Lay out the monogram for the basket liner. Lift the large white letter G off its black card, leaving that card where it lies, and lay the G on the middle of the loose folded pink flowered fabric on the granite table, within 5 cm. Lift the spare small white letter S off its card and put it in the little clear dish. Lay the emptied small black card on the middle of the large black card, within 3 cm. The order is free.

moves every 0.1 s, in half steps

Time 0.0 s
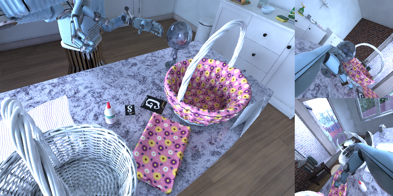C546 R465569389587543476468512406108t516523626i525655627m507655627r489656622l472656603e378562399 L511623510500514401400508501108t516477626i525345627m507345627r489344622l472344603e416656590

hold
Ri499500500m500498500
Ri497500500m499478502r500488503l500497502
Ri494500500m498444491r499453501l502470515
Ri493500500m500427472r500421478l507429508
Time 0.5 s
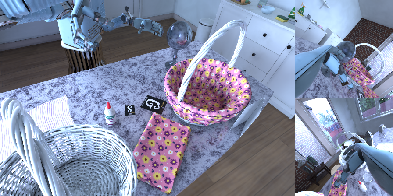C546 R465569389587543476468512406096t516523626i520655627m505615625r488625626l473638614e378562399 L511623510500514401400508501108t516477626i525345627m507345627r489344622l472344603e416656590

Ri494500500m502439455r501424450l509413473
Ri497500500r501456452l505439449
Rr502486472l502476457
Rt500500499m500498494r501498495l501496481
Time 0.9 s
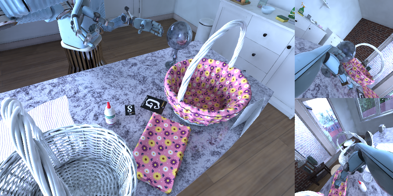C546 R465569389587544476468512406073t516523627i516655627m507569584r490564575l479561570e378562399 L511623510501514401400508501108t516477626i525345627m507345627r489344622l472344603e416656590

Rt500499499r501499497l502500496
Rt500500499l502500497
Rt500497499l501500497
Rl501500497
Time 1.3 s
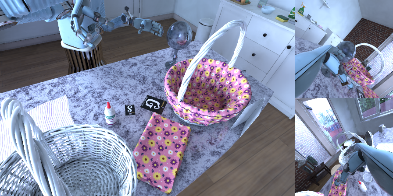C546 R465569389587544476468512406070t516526627i516655627m507569582r491563572l479560566e378562399 L511623510500514401400508501108t516477626i525345627m507345627r489344622l472344603e416656590

R501504498499498504500r500500499l501500497
R502508494499496510500
R503514491497492514500
R505520487495488520500e490520499
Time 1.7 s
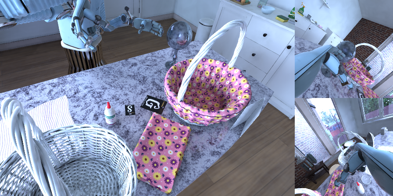C546 R466572387584550479471508405071t516525627i516655627m507569582r491563572l480561564e377563399 L511624510500514401400508501108t516477626i525345627m507345627r489344622l472344603e416656590

R506528483493484525500e486528497
R508534482493480532500e488530498
R509542480492478535500e486534497
R513548481491474539500e489540496
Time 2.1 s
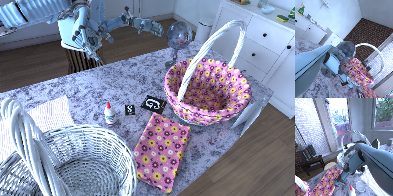C546 R467582384571569488486497401071t516525627i516655627m507569582r491563572l480561564e374570399 L511624510500514401400508501108t516477626i525345627m507345627r489344622l472344603e416656590

R515558482490468541500e488548498
R516564484487464544500e486554497
R518570489484458545500e492560499
R525576494484454545500e497562501 Le501500498
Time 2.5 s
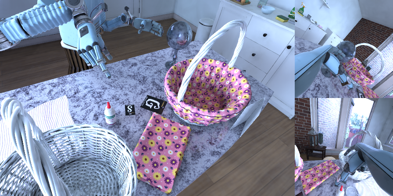C546 R470597381546589497518487402071t516525627i516655627m507569582r491563572l480561564e372581398 L511624510500514401400508501108t516477626i525345627m507345627r489344622l472344603e416656590

R530580500483452545500e504562501
R533584507479448543500e508566503
R538584517477444543500e514570503
R542584525474440540500e517566506
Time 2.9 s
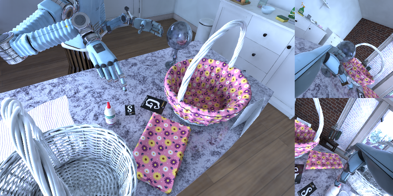C546 R477616383515599493559485421071t516525627i516655627m507569582r491563572l480561564e375594398 L511624510501514401400508501108t516477626i525345627m507345627r489344622l472344603e416656590

R546580533473438535500e518566508
R548576540473440531500e524566510
R551570547470440526500e528562512
R552564552469440523500e528556512
